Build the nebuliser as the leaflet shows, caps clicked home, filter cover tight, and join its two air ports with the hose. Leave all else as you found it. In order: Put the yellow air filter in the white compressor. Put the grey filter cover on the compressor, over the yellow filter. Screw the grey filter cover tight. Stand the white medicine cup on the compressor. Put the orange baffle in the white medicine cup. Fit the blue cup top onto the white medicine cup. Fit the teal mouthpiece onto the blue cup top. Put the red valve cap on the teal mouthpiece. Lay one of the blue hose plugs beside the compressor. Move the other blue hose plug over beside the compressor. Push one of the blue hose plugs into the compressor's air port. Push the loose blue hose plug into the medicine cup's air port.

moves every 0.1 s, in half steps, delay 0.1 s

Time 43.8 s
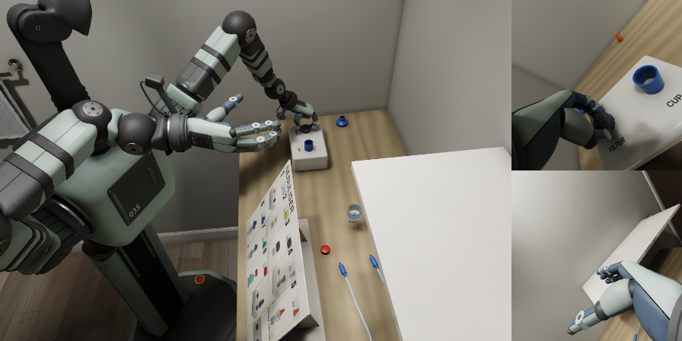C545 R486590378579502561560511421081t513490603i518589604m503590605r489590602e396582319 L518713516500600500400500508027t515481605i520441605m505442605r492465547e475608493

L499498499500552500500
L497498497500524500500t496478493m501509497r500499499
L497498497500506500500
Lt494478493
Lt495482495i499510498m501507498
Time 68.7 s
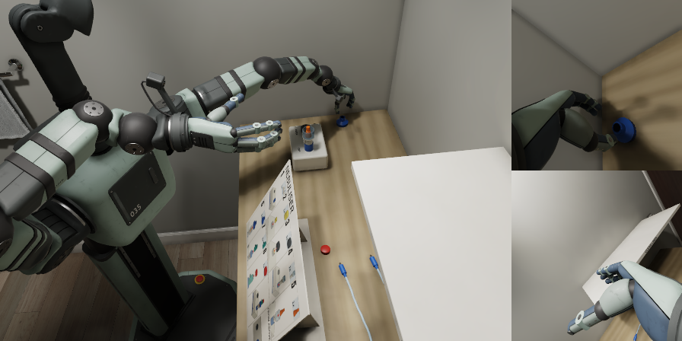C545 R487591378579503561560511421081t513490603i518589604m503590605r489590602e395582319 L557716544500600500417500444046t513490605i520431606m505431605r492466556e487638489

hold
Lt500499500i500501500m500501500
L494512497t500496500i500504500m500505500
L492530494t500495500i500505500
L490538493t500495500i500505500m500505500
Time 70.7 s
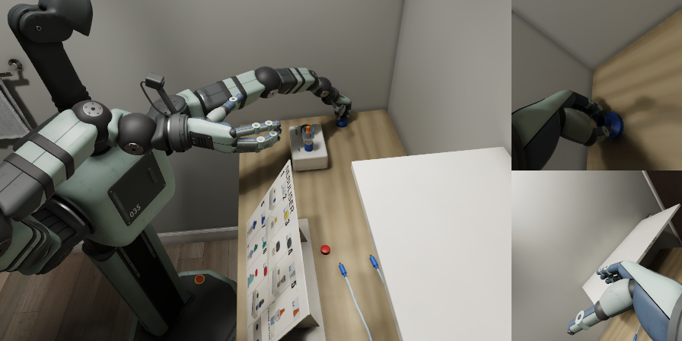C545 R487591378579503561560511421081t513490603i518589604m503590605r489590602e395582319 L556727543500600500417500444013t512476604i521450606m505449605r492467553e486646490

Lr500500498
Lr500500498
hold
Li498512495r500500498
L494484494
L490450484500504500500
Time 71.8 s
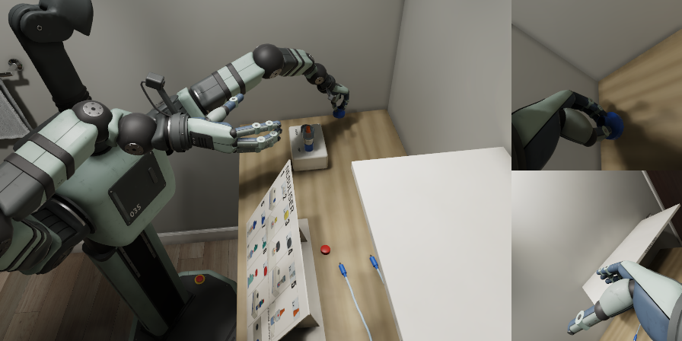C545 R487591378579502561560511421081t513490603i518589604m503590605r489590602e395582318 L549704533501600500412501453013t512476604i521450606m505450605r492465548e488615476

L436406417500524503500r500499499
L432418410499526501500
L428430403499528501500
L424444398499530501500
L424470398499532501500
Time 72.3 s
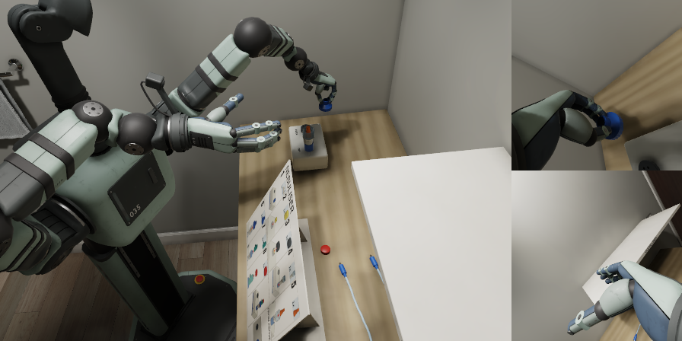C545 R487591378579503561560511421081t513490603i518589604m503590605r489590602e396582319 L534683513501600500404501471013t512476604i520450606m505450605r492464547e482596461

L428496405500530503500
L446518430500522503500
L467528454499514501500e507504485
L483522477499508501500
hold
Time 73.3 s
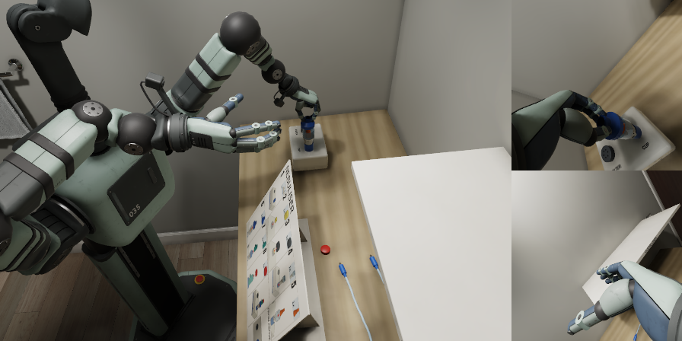C545 R486591378579502561560511421081t513490603i518589604m503590605r489590602e396582319 L518684492499600498400499493013t512476604i520450606m505450605r492464547e478589452

L499516501
L496516499
L496514499
L496514499
L497514500
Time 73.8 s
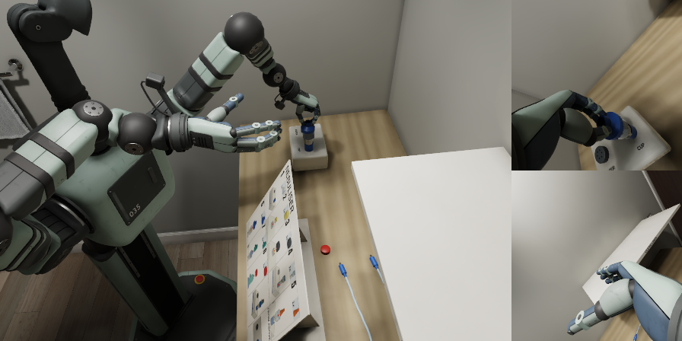C545 R487591378579503561560511421081t513490603i518589604m503590605r489590602e396582319 L518688492499600496400499493013t513476604i520450606m505450605r492464547e479591455

L497508500
hold
L496502499
hold
L496504499
L496512499
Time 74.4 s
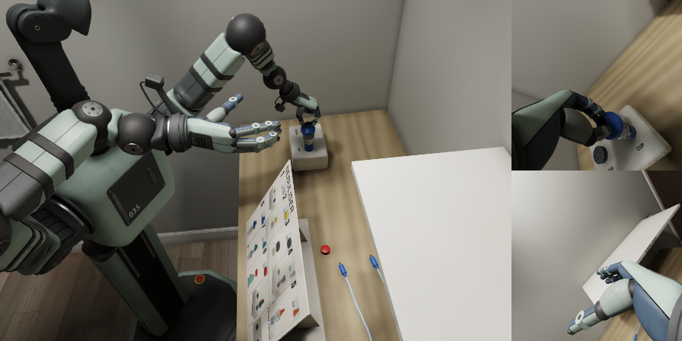C545 R487591378579502561560511421081t513490603i518589604m503590605r489590602e396582319 L518690492499600496400499493014t513476604i520450606m505450605r492464547e480592455

L496520499
L494526497
L494530500
L494532500
L494532500
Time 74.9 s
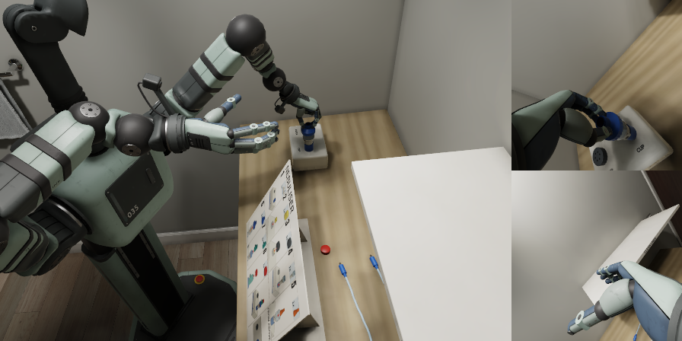C545 R486591377579502561560511421081t513490603i518589604m503590605r489590602e396582319 L519690492501600497400501493014t512477604i520451605m505451603r492464547e481593456

L493532501
hold
hold
L494516500t501488497i499506498m500504499
L496504499t500499500i500501500m500501500
L499502499t500501500i500499500m500499500
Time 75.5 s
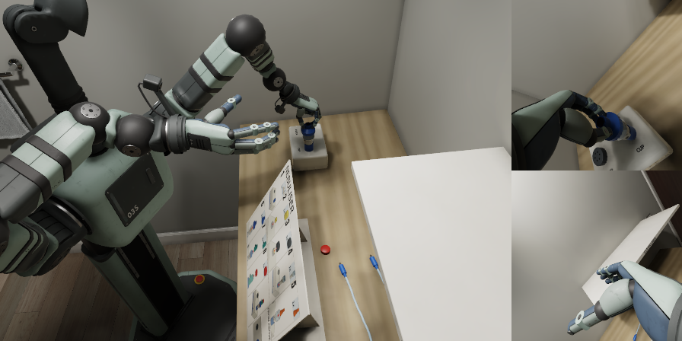C545 R486591377579502561560511421081t513490603i518589604m503590605r489590602e396582319 L519690492500600496400500493014t512478604i520451605m505451603r492464547e481593456

hold
Lt500500499i500499500
L494494497500502500500i500499500m500498501
L492462491500508500500t500504500i500494500m500494501
L485432484500516500500t501507500i500487500m500487502r500501504
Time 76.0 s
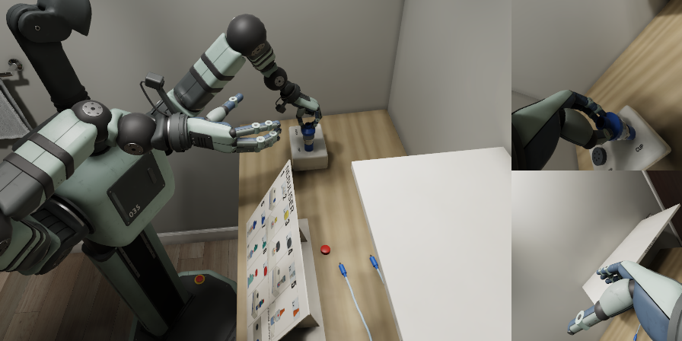C545 R487591378579503561560511421081t513490603i518589604m503590605r489590602e396582319 L519690491499600496400498494019t512480604i520449605m505449603r492464547e480592455

L472428466500532500500t501509500i500486500m500484502r500502505
L460448450500548497500t500509500i500487500m500486501r500502506
L454476444500556497500t500505500i500493500m500493500r500501505
L454500444501558499500
L457520444500556500500
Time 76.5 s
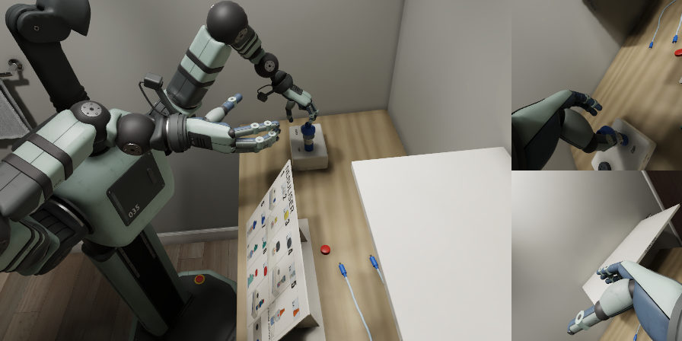C545 R486590378579502561560511421081t513490603i518589604m503590605r489590602e396582319 L509678479499600498406500535047t513491604i520431605m505431605r492467555e471583454

L457530441500556500500e514514509
L454540441501558499500m501500501e522522509
L453548443500558497500e530528510
L453564443500556497500
L456578445501556499500
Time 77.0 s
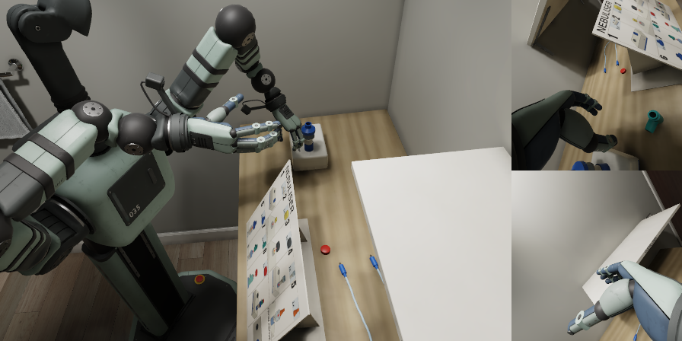C545 R487591378579503561560511421081t513490603i518589604m503590605r489590602e396582319 L500688466499600499432500573047t513491604i520431605m506431605r492466555e475587456

L458588451501552499500
L464588457501544499500
L472574468500530500500
L482554481500518500500
L490530490
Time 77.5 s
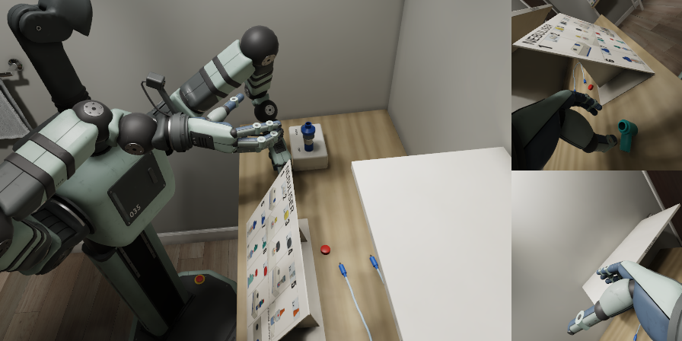C545 R487591378579503561560511421081t513490603i518589604m503590605r489590602e396582319 L491710455499600500465500594047t513491604i520431605m506431606r492466555e488604460

hold
hold
hold
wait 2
L499498501500502500500
L500500503
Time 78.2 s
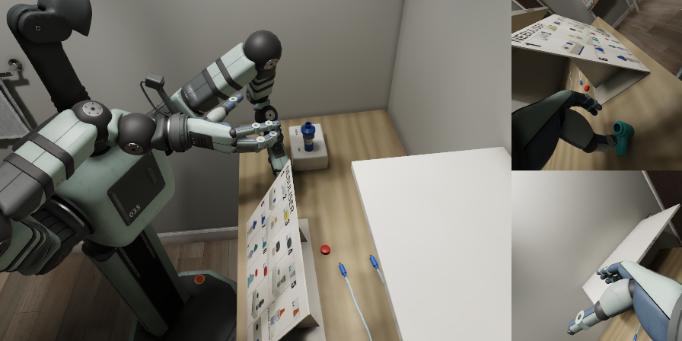C545 R487591378579503561560511421081t513490603i518589604m503590605r489590602e396582319 L491711454500600500466500594047t513491604i520431605m506431606r492466555e488605460

hold
hold
hold
L497518500500520500500t500496500i500504500m500504500
L496536501500538500500t500494500i500505500m500505500
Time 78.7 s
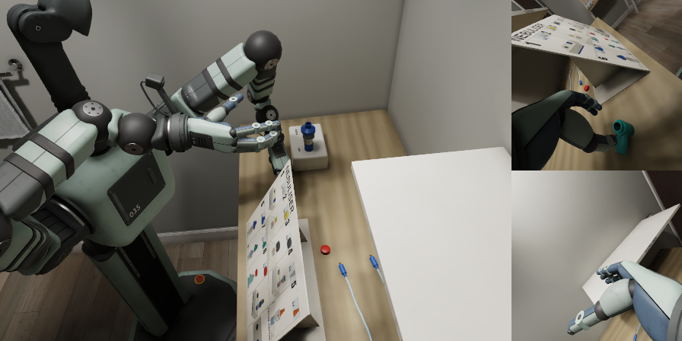C545 R486591378579502561560511421081t513490603i518589604m503590605r489590602e396582319 L491713455500600500471500596046t513490604i520432605m506432606r492466555e489606461

L496544501500534500500i500505500m500506500
L497538500499522499500t500496500i500505500m500506500
L499528499t500496500i500505500m500506500
L497520500501504499500i500505500m500506500
L496510499t500496500i500505500m500506500
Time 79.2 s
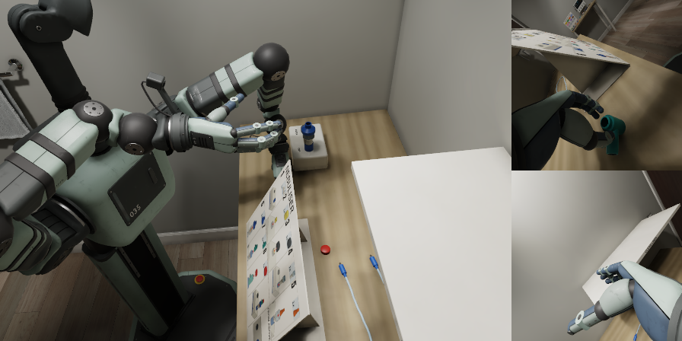C545 R487591378579503561560511421081t513490603i518589604m503590605r489590602e396582319 L491722455500600499489501599031t513484604i520440605m506440606r492466555e492614462

Lt500496500i500505500m500506500
Lt500496500i500505500m500506500
Lt500496500i500505500m500506500
Lt500496500i500505500
Lt499500500i500506500m500500499
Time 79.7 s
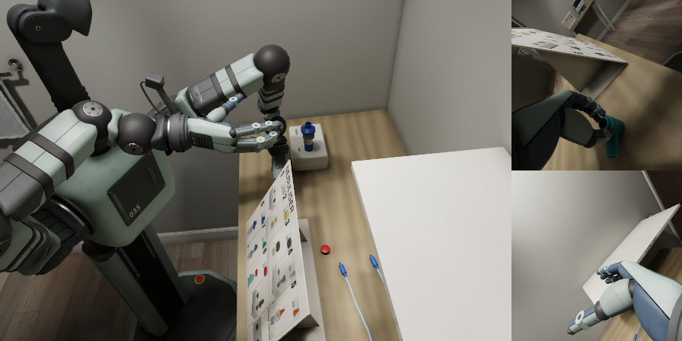C545 R487591378579503561560511421081t513490603i518589604m503590605r489590602e396582319 L491723455500600500489500599019t513480605i520448606m506448606r492466555e493615462

L497500500i500506500
Li500506500
Li500507499
Lt501493499i499504499m499502500
L501478504500494500500t502484496i498506497m499506498r500499499
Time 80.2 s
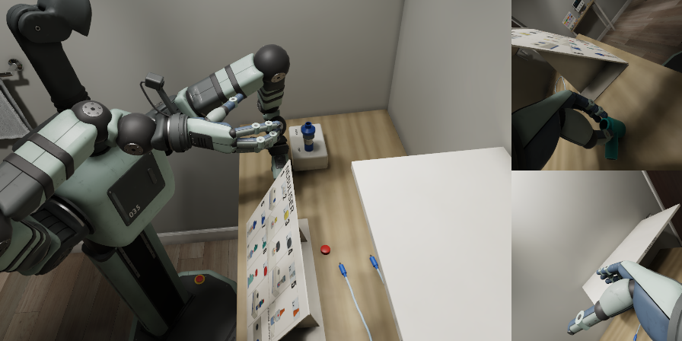C545 R487591378579503561560511421081t513490603i518589604m503590605r489590602e396582319 L491723455500600500489500599018t512482605i521453606m506448605r492466555e493615462

L505438511500482500500t503476493i497509496m499509496r500500497
L512408519500466500500t503480495m500507497e468426490
L518400527500452500500t502486496i498510496m500505498r500500498
L523402533500442500500t502484495i497511495r500500498
L526408536500438500500t502482494i497512495m500507497r500500498
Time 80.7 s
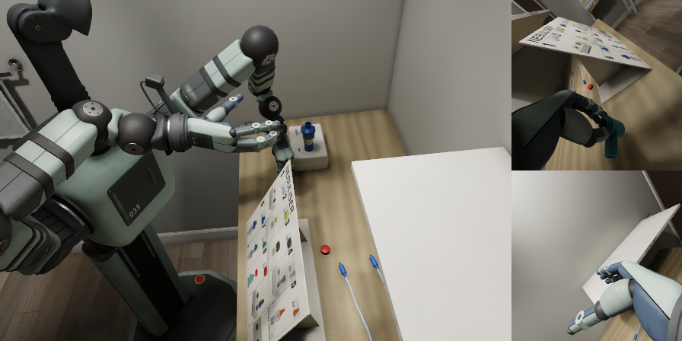C545 R486591378579502561560511421081t513490603i518589604m503590605r489590602e396582319 L495702461500600500457500590014t512477604i521452606m505451604r492466552e484598460

L528418537501438499500r500500498
L528432537501440499500t503481494i498513495r500500498
L525440537500440500500r500500498
L525446537500438500500t503480494r500499498
L523448536500438500500e474478450
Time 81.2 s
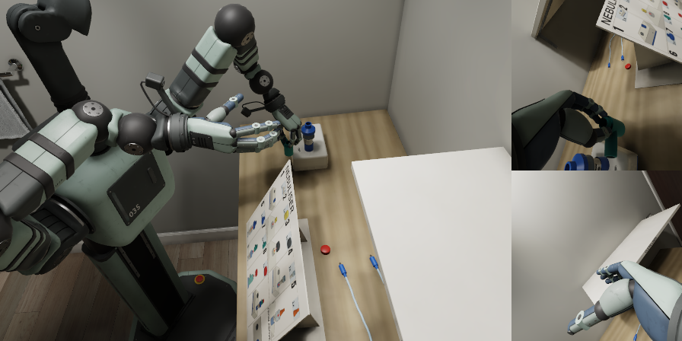C545 R487591378579503561560511421081t513490603i518589604m503590605r489590602e396582319 L502685470500600500419500559013t512477604i521452606m506451604r492466549e474586456

L525452534500438500500e481484443
L526456536500438500500e485490439
L526460536501438499500m499508496r500499499
L525464537501438499500
L525466537500438500500
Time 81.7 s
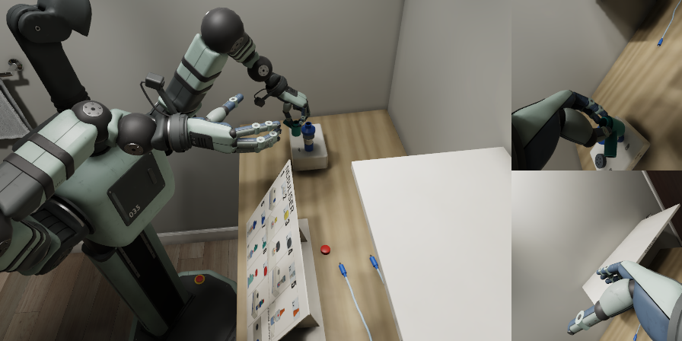C545 R487591378579503561560511421081t513490603i518589604m503590605r489590602e396582319 L510673480500600500400500501013t512477604i522452606m505451604r492464547e468582439

L523476536500438500500
L525490534500438500500
L525500534501440499500
L525504534501442499500
L519510529500452500500i496514494m500507497
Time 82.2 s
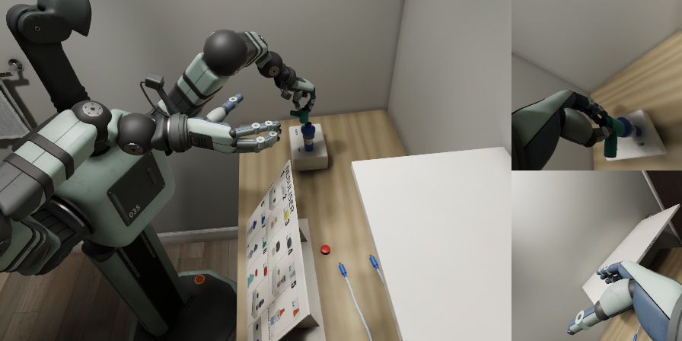C545 R487591378579503561560511421081t513490603i518589604m503590605r489590602e396582319 L517671490500600500414500450013t512477604i522452606m505451604r492464547e472589425

L511516520500466500500e526536478
L504516513500478500500
L500508506
L497502500
Lt505480493i494513494
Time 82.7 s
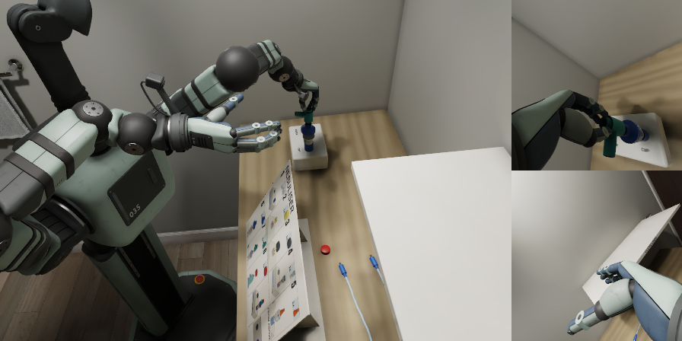C545 R487591378579503561560511421081t513490603i518589604m503590605r489590602e396582319 L519674493500600500424500435012t511477604i523452606m505451604r492464547e475594423

hold
hold
L497506500500500497500
L496512499501500496500
L496516499501500496500t500480493m500506497
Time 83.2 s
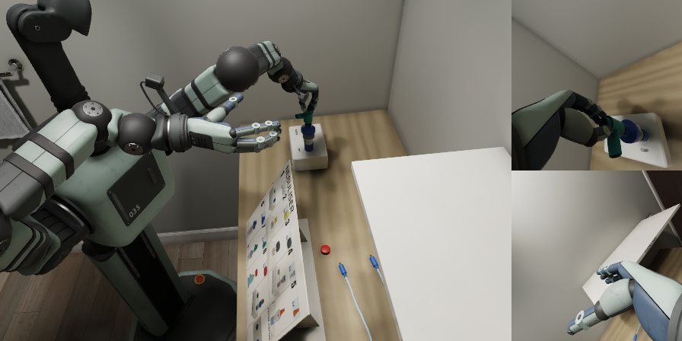C545 R487591378579503561560511421081t513490603i518589604m503590605r489590602e396582319 L519675492501600500424501435013t515477604i519451606m505451604r492464547e476595423

L497514500
L497516500
L497516500
L496512499
hold
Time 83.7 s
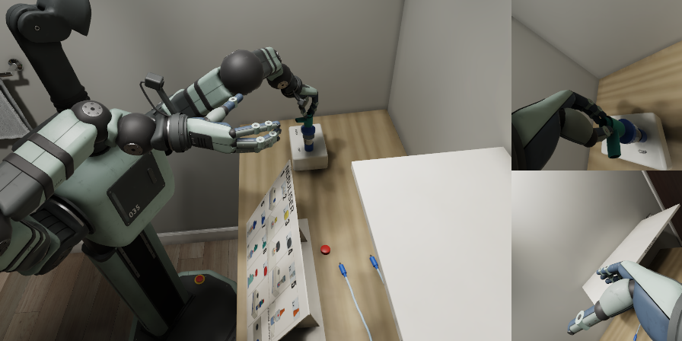C545 R486591378579502561560511421081t513490603i518589604m503590605r489590602e396582319 L519679492502600501424502435013t514477604i519451606m506451604r492464547e478597423

hold
Lt500480493
L497506500
L497514500
L497522500
L497526500t499480493i499513495m499505498
L497530500
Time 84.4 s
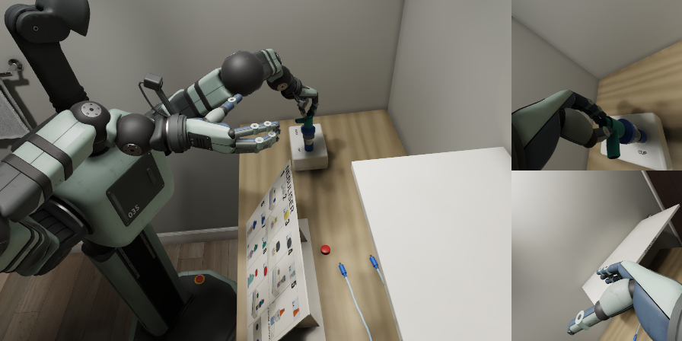C545 R486591377579502561560511421081t513490603i518589604m503590605r489590602e396582319 L519680492503600501424503435013t513478604i519451606m505451604r492464547e479598423

L497526500t502479493m499507497
L496528499
L497530500
hold
hold
L497534500
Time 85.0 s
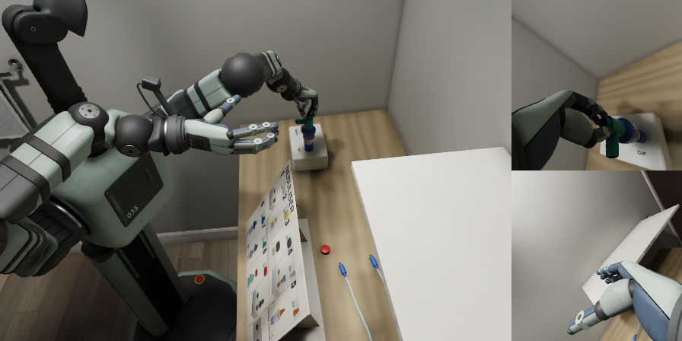C545 R486591377579502561560511421081t513490603i518589604m503590605r489590602e396582319 L519680492504600501424504435013t513477604i521452606m504452604r492464547e479598423

L497536500
hold
hold
hold
L499520501t501489498i498506498m500503499
L497506500t501500500i500500501m500501500
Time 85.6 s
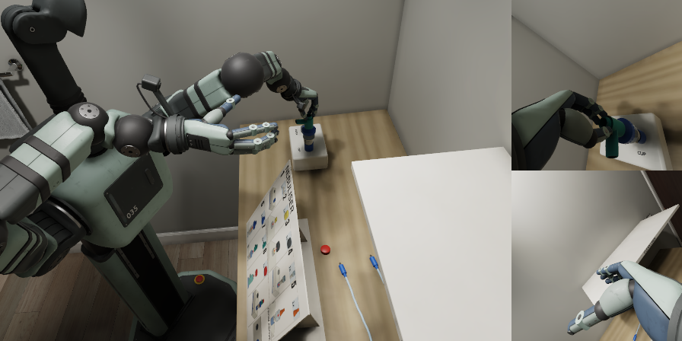C545 R486591377579502561560511421081t513490603i518589604m503590605r489590602e396582319 L519680492504600501424503435013t513478604i521452606m504452604r492464547e479598423

L499502501t500501500i500499500m500499500
hold
Lt500500499i500498500m500498500
L494494497i500497500
L496456499t500504500i500493500m500494500
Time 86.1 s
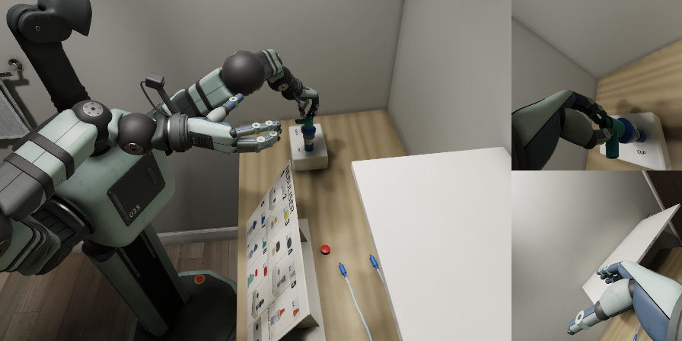C545 R487591378579502561560511421081t513490603i518589604m503590605r489590602e396582319 L519680492502600501424502435017t513480604i521451606m504450604r492464547e478597423

L497418500t500508500i500487499m500488500r500501504e462464489
L497430500t500509501i499486500m500487501r500502505
Lt500505501i499491500r500502506
Lt500501500m501496501r500501505
Lt500498500
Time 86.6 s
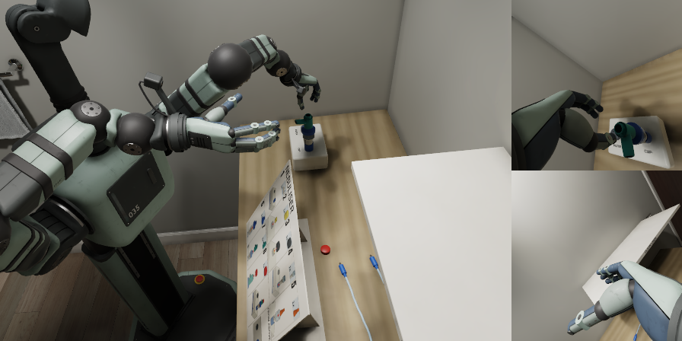C545 R486590378579502561560511421081t513490603i518589604m503590605r489590602e396582319 L519668492502600501424502435040t513488604i520436605m505437605r492466553e472592422

Lm501499500
Lm500499500
L494498500
hold
hold
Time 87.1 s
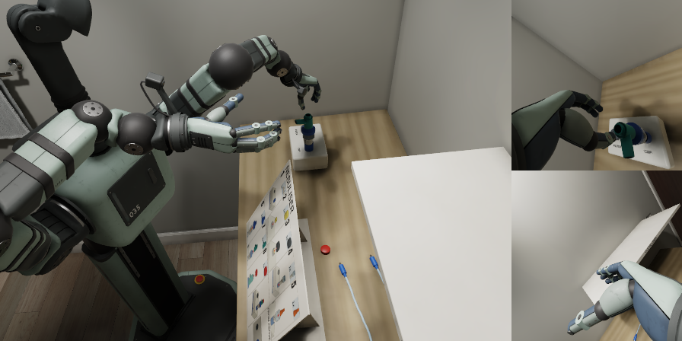C545 R487591378579502561560511421081t513490603i518589604m503590605r489590602e396582319 L519669492502600500424502435038t513486604i520435605m505435605r492466555e473592422

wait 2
Lt499502501i499496501m500504499
Lt499510501i497488501m499517490
Lt499518500i495481500m499523476
Lt500520498i495481497m500522465
Lt501515498i496488497m501511470
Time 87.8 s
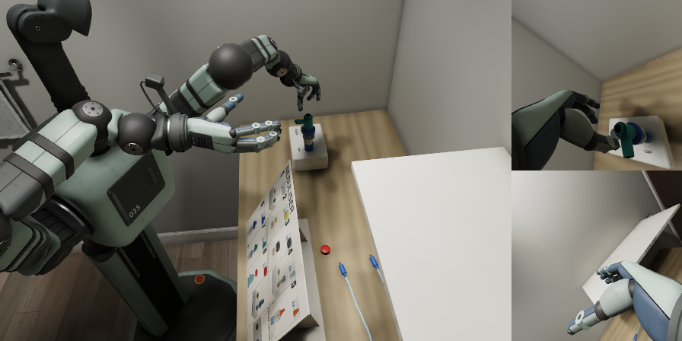C545 R487591378579503561560511421081t513490603i518589604m503590605r489590602e396582319 L519669492502600500424502435049t512499605i516419606m504456588r492466555e473592422

Li497495498m501504482
hold
Lt500501500m500501497
Li500501500
L499490499492512500500t500496501i500505501
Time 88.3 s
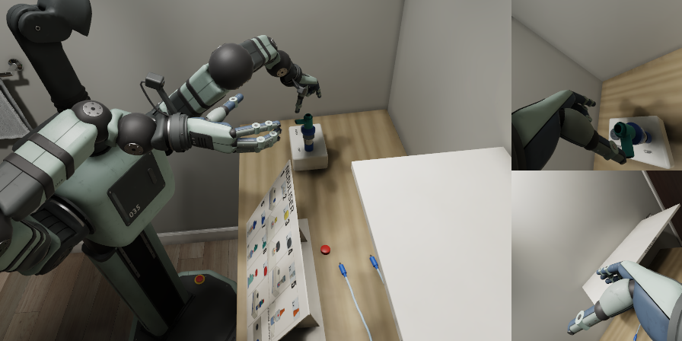C545 R487591378579503561560511421081t513490603i518589604m503590605r489590602e396582319 L519669492502600500424502435060t513511603i513413604m505464563r492466555e473592422

L501480499483526500500t500493501i500508501
L506470497475538500500t500490501i500508500
L509466492469546499500t500489500i500506499
L509464469468548498500t500489500i500504498
L510462441468548498500t500495500i500499499
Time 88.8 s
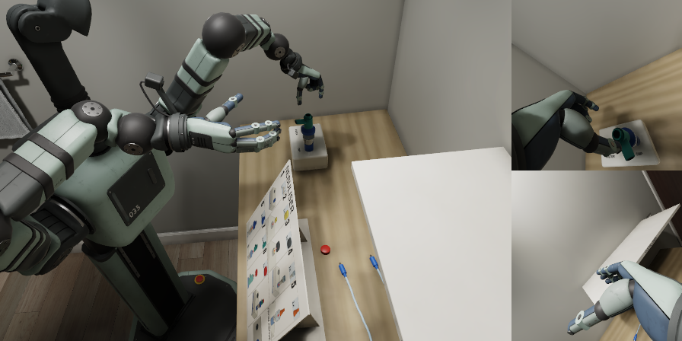C545 R486591378579502561560511421081t513490603i518589604m503590605r489590602e396582319 L521663490499598481408492461041t513498605i513426606m505464562r492466555e470583438

L511466417468550498500t500496500i500502500
L510472401466550499500t500496500i500504500
L510488393467548501500t500501500i499500500
L510504384469548499500t499500500i500501500e521516527
L510528384469544499500e526522533
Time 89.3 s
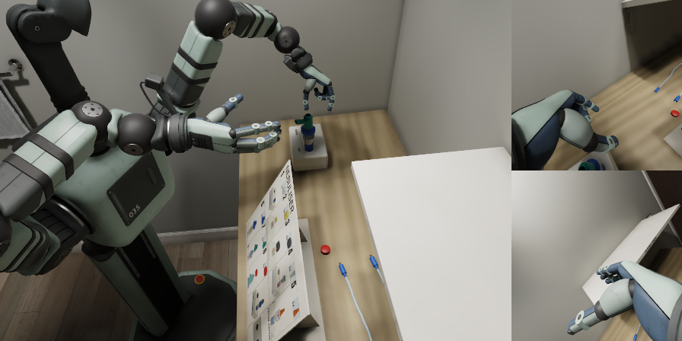C545 R486591378579502561560511421081t513490603i518589604m503590605r489590602e396582319 L524657462483588455402487512035t513494605i512427605m505464562r492466555e467580454

L509550388472538500500t500499500e536530532
L506574400479530498500
L503594417484522498500
L501606426489518500500
L501608432489516500500
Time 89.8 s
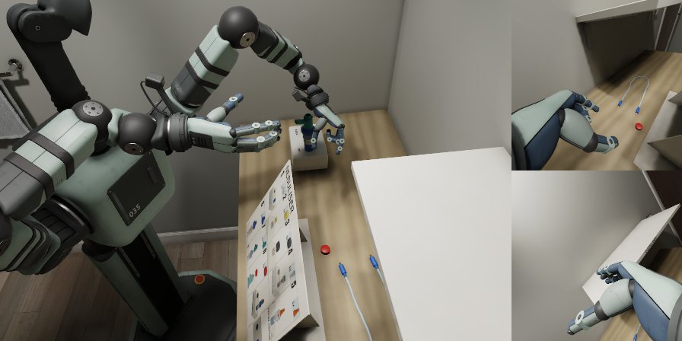C545 R487591378579503561560511421081t513490603i518589604m503590605r489590602e396582319 L526677438470579446408492539034t513493605i513428605m505464562r492466555e480592458

L501606432490514498500
L501608432490514498500
L501608432490514498500
L503606431490514498500
L501602432492514500500
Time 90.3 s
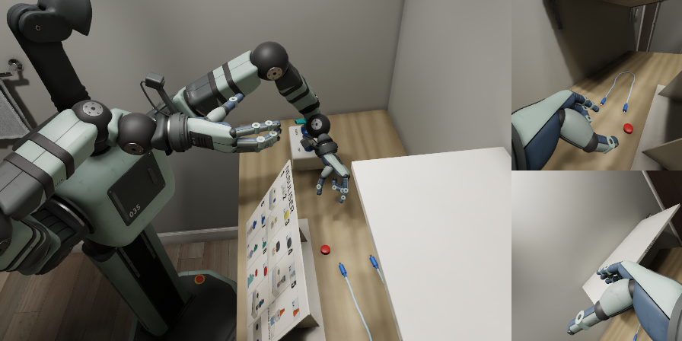C545 R487591378579503561560511421081t513490603i518589604m503590605r489590602e396582319 L527706420463574444415497552034t513493605i513428605m505464562r492466555e494616456

L500596436492514500500
L494578448493510498500
L489558460496506499500
L491532476497502500500
L495510489
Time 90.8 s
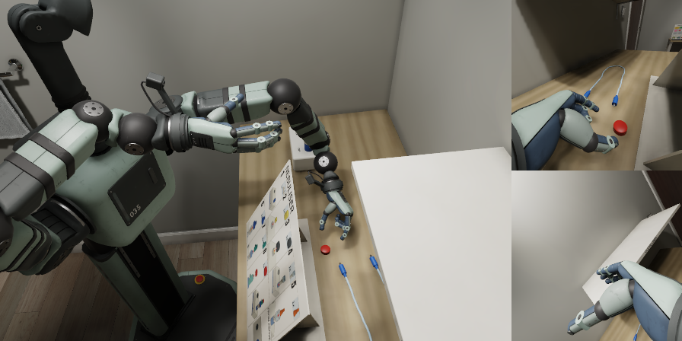C545 R487591378579503561560511421081t513490603i518589604m503590605r489590602e396582319 L526724408458571443419500559034t513493605i513428605m505464562r492466555e498634453

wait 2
L497498500
hold
L494502497t500498500i500502500
L485514487t500496500i500504500
L478526480t500496500i500504500
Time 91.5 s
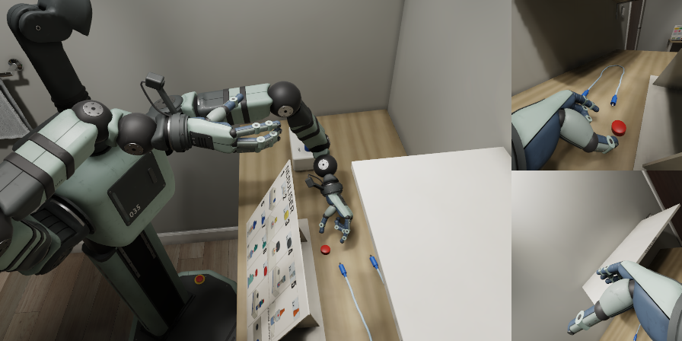C545 R487591378579503561560511421081t513490603i518589604m503590605r489590602e396582319 L526725407458570443419500559034t513493605i513429605m505464562r492466555e498636452

L476530478t500496500i500505500
L481526480t500496500i500505500
L483520483t500496500i500505500e499518479
L487512487t500496500i500505500
Lt500496500i500506500
